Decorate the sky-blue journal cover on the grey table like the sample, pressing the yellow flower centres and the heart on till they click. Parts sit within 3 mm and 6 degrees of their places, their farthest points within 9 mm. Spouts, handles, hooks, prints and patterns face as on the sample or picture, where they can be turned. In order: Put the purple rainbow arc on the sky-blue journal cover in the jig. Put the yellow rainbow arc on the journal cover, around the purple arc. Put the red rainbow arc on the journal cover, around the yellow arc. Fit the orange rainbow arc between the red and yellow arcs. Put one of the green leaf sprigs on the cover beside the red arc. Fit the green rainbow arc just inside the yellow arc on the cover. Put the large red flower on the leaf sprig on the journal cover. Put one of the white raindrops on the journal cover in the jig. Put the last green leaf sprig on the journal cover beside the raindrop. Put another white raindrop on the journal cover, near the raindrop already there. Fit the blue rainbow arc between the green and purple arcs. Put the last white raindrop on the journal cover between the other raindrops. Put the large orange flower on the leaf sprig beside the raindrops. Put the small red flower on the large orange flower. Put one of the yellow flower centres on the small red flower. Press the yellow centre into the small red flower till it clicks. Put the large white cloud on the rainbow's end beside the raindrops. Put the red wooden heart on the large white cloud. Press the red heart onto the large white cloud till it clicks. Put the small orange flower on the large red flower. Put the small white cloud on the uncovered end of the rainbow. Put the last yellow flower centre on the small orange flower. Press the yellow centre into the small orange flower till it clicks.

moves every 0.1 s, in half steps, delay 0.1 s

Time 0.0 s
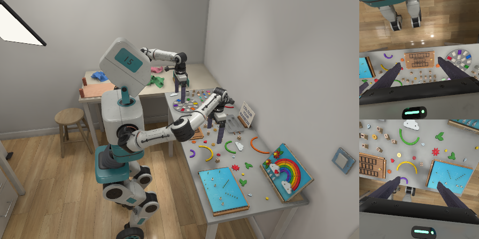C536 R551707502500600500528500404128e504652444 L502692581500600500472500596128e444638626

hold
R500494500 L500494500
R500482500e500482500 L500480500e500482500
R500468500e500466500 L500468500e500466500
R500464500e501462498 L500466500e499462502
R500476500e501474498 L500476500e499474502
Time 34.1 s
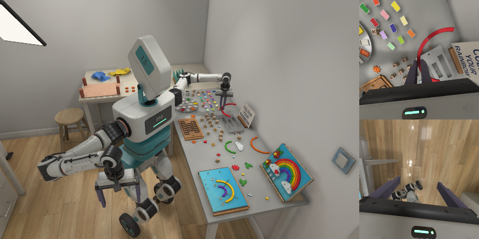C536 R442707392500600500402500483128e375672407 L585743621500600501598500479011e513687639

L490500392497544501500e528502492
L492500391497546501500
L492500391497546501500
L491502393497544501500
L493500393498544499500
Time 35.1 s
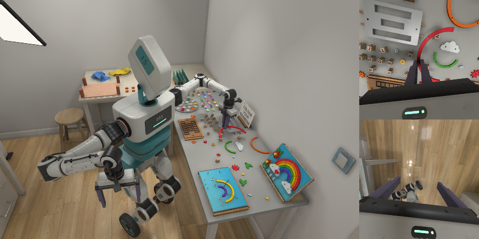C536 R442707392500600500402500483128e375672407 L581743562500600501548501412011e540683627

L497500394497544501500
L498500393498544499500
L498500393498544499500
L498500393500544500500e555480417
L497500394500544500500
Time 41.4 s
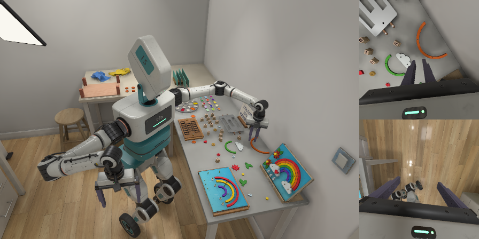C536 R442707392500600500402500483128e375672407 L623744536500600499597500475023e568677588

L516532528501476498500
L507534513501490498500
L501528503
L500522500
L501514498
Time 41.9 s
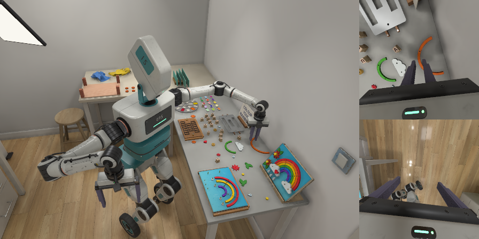C536 R442707392500600500402500483128e375672407 L627752544500600500600500497023e568679589

L500506500
L500502500
hold
hold
L500504500
L499512502
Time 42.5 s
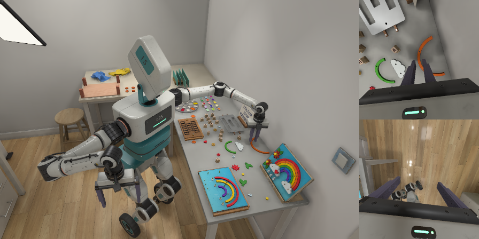C536 R442707392500600500402500483128e375672407 L627754544500600500600500497023e568680589

L499522502
L500528500
L501526498
L500522500
L500514500
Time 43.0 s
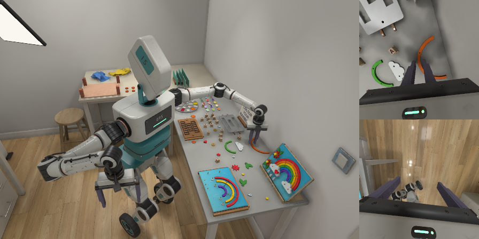C536 R442707392500600500402500483128e375672407 L627759544500600500600500497023e568682589

L500508500
hold
hold
L500500500500500500477
hold
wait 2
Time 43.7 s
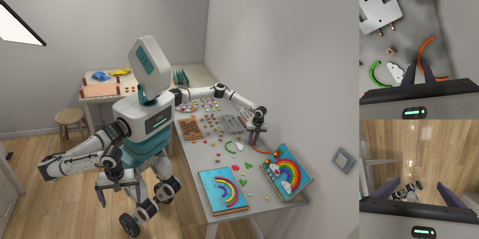C536 R442707392500600500402500483128e375672407 L627762544500600500600500497023e568682588

hold
hold
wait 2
L500494500
L500486500
L498470499500502500500
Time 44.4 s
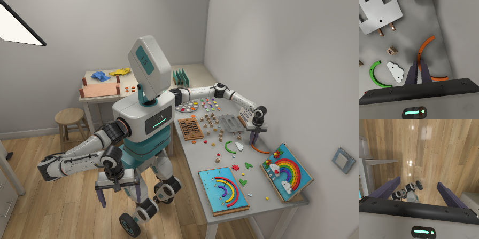C536 R442707392500600500402500483128e375672407 L627761544500600500600500497011e568682588

L490456497500508500500
L474446488500522500500
L456444474499540502500
L442450457499556502500
L436460443500566500500
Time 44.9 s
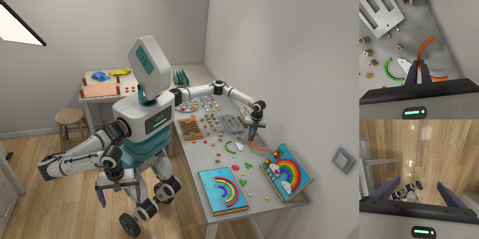C536 R442707392500600500402500483128e375672407 L620748540500600500597500475011e567679592

L439474433500570500500
L443488428499572502500
L448496423501572503500e511488464
L452500420499572502500
L455500417500572500500
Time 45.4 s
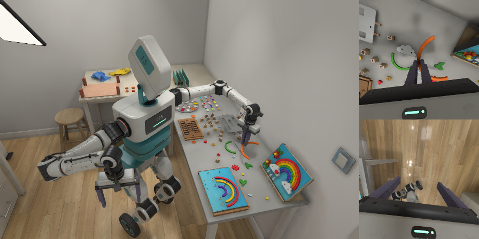C536 R442707392500600500402500483128e375672407 L605743521500600500560500420011e568676587

L458500418500570500500
L463500417500570500500
L463500415497572501500
L466500414497572501500
L468500415500570500500
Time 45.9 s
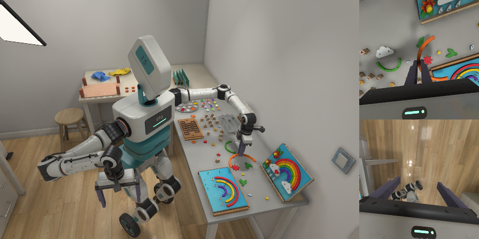C536 R442707392500600500402500483128e375672407 L594743498499600500495500400011e572675571

L468500415500570500500
L468500413498572499500
L471500411498572499500
L473500412498572499500
L475500413498572499500
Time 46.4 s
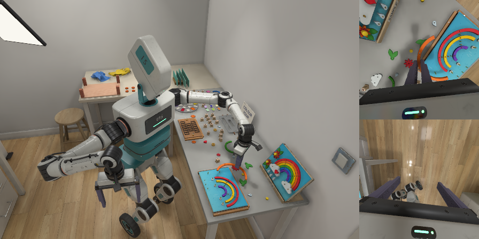C536 R442707392500600500402500483128e375672407 L585743474499600501434500425011e570676549

L477500411498572499500
L477500411498572499500
L479500412498570499500
L483504421499562497500
L486510437499552497500
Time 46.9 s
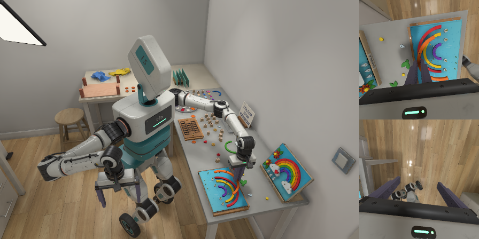C536 R442707392500600500402500483128e375672407 L579743450499600501402499482011e561677524

L492516458498534499500
L497522476498518499500
L500522492
L501518498500502500500
L502512501
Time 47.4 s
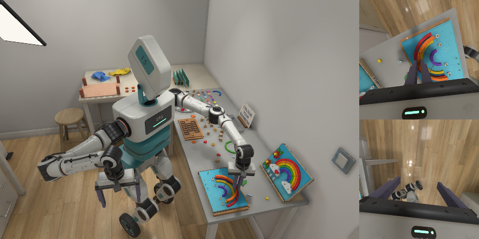C536 R442707392500600500402500483128e375672407 L577748442500600500400500505011e553680513

L500508500
hold
hold
hold
L500504500
L500510500
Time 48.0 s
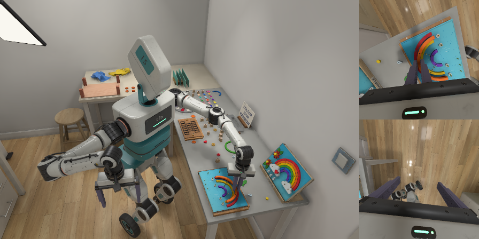C536 R442707392500600500402500483128e375672407 L577750442500600500400500505011e553681513

L500516500
L500520500
L500516500
L500508500500500500510
L500504500500500500505
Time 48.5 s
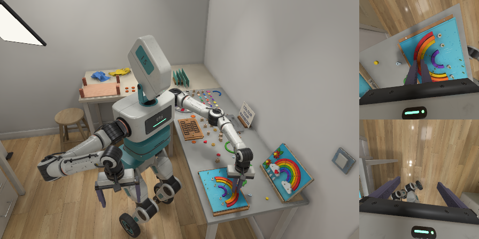C536 R441707392500600500402500483128e375672407 L577753442500600500400500505011e553683512

hold
hold
hold
hold
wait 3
L500496500
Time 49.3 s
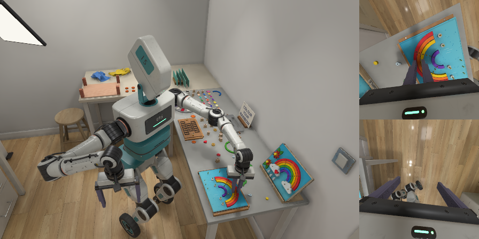C536 R442707392500600500402500483128e375672407 L577754442500600500400500505016e553683512

L500488500
L501474503
L504462508501498498512
L513462527501492498500
L523468549500486500500
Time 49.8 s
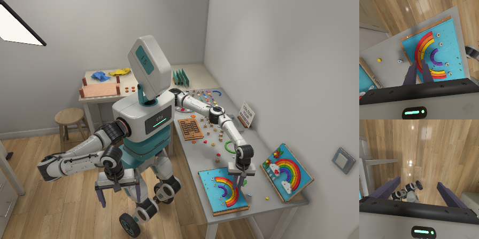C536 R441707392500600500402500483128e375672407 L578748443501600500400501504016e554680514

L535480569499482502500
L541492584499478502500
L544498589500476500500
L545500591502476501500e533490582
L545502591502476501500
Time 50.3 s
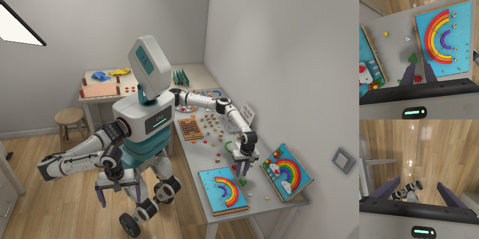C536 R442707392500600500402500483128e375672407 L588744464501600500401501484028e566677534

L543500591499476502500
L545500591499476502500
L546500590502476501500
L543502584502478501500
L538506579500480500500
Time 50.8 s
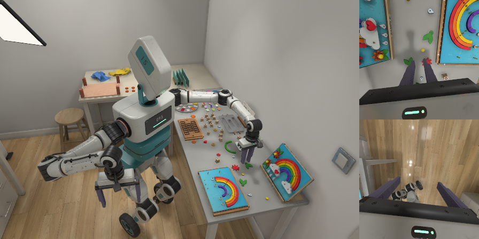C536 R442707392500600500402500483128e375672407 L600744489500600500407500462028e571676556

L529518561500484500500
L519528541502490501500
L511532520502494501500
L506530508
L501526503
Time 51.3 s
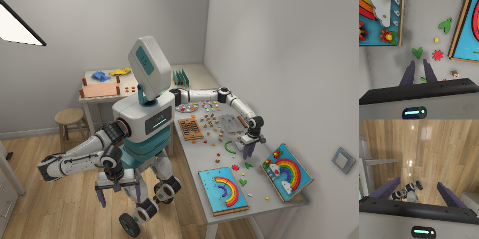C536 R442707392500600500402500483128e375672407 L606750501500600500412500452028e572679567

L500520500
L500512500
hold
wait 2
L501506498
L500514500
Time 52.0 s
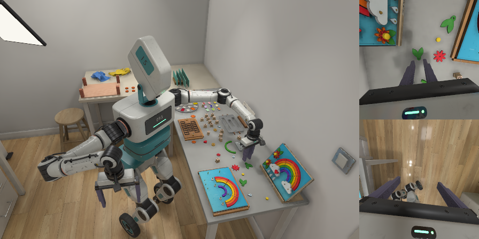C536 R442707392500600500402500483128e375672407 L606754501500600500412500452028e572681567

L500522500
L500528500
L500530500
L500526500
L500516500
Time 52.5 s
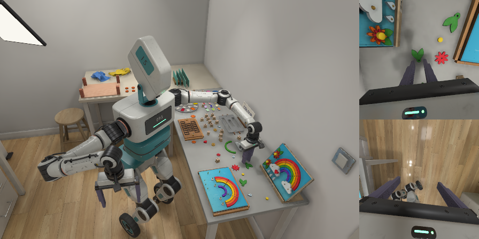C536 R442707392500600500402500483128e375672407 L606760501500600500412500452028e572683567

L500508500
L500504500
hold
hold
L500500500500500500472
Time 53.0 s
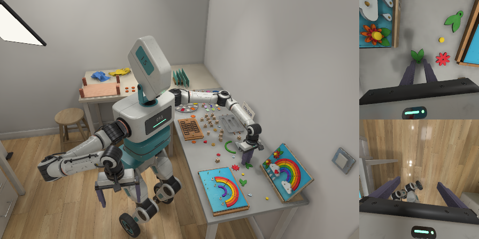C536 R442707392500600500402500483128e375672407 L606763501500600500412500452028e572684567

hold
hold
hold
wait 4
L500494500
L500484500
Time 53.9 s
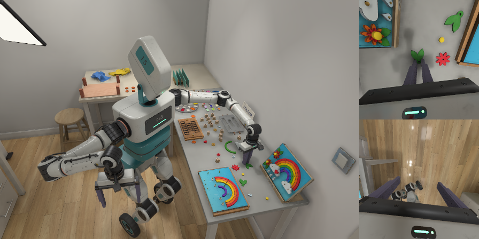C536 R442707392500600500402500483128e375672407 L606762501500600500412500452015e572684567

L498468499
L494454498500496500500
L478446489500482500500
L461444477500466500500
L440450465500450500500e499470489
